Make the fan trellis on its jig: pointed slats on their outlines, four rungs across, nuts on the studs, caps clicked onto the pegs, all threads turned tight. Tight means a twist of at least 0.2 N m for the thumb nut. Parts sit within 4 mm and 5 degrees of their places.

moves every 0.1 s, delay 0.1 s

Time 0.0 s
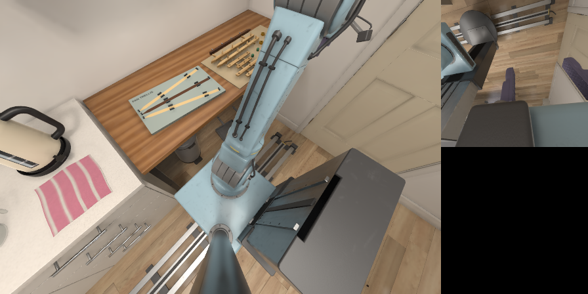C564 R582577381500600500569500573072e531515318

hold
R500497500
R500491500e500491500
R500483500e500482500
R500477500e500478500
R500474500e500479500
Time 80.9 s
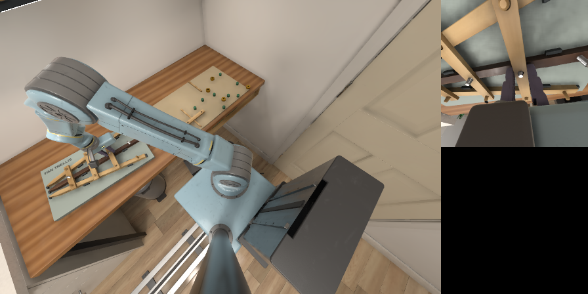C564 R368655318500600500578500563019e429550306

R500504500
hold
hold
R500500500
hold
hold
hold
R500500500500500500510
R500500500500500500508
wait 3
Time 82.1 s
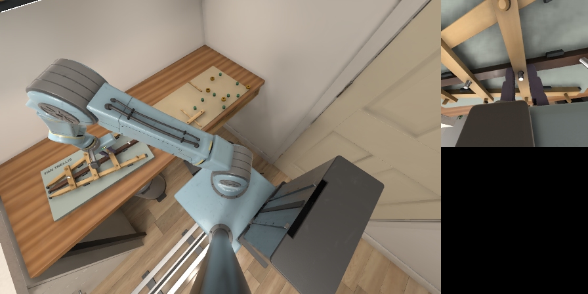C564 R368656318500600500578500563019e428551306

hold
hold
hold
hold
R498500499
R498496498
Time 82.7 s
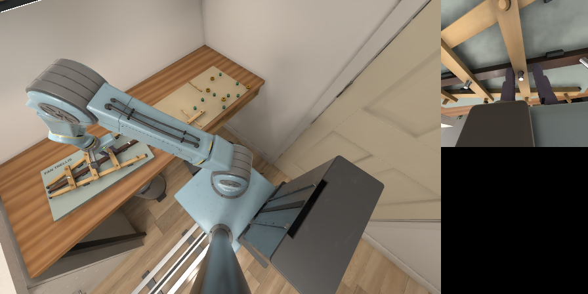C564 R368656318500600500578500563027e428551306

R499486499
R503477502500501500500
R513475508500504500500
R526479515500509500500
R541488523500516500500
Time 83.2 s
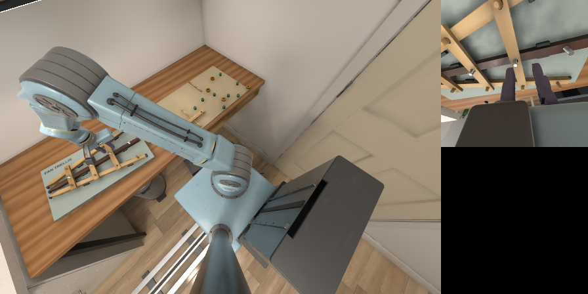C564 R372647320500600500581500559027e432545306

R550497529499521500500
R553501532500523500500
R555501532500525500500
R554501530500525500500
R553501531500525499500
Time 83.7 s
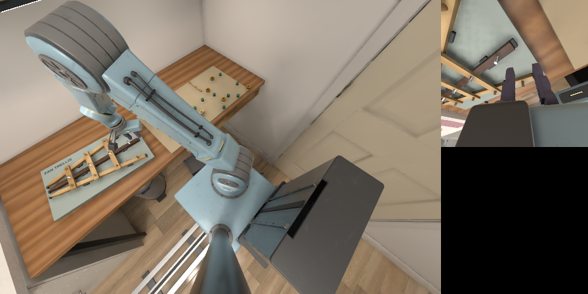C564 R400645336500600500598500521027e446533311

R554501532500525499500
R555501532500525500500
R554501531500525500500
R553501530500525499500
R553502530500525499500
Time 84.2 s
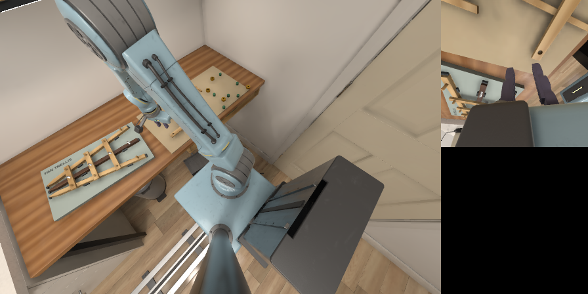C564 R429646353500600500596500473027e458527319

R550503529500525500500
R543505525500524500500
R532509519500521500500
R519514512500515499500
R509514505500509499500
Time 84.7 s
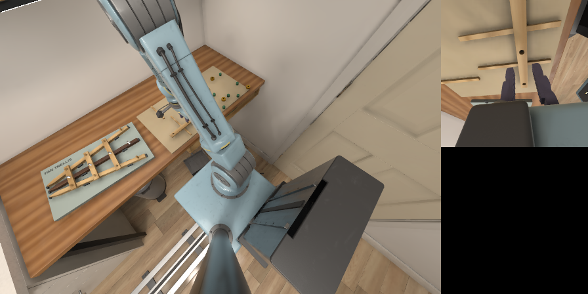C564 R452649367500600500576500435027e466526328

R503508501500504500500
hold
hold
hold
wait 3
R500509500
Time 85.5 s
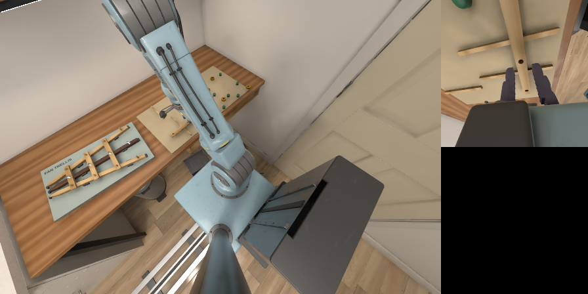C564 R453652367500600500572500431027e465529332

R500518500
R501517500
R501512499
R501506499
hold
